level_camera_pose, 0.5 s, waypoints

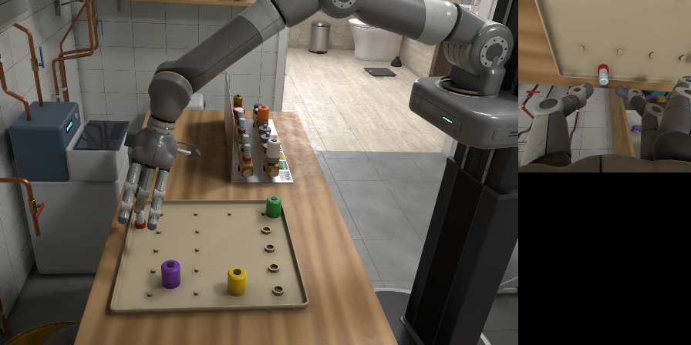R -241 594 954, -28 95 -10, 16 -6 -99, 39, tips 0 -32 176, 30 122 159, 0 30 178, -30 125 157. Base. Camera 677, 3 47 88, 100 -6 0
R440648489472595490516494401039t500500500i500500500m500500500r500500500 B500500500

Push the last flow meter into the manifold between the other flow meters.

R440655489472595490516494401026t500507500i500503498m500493500
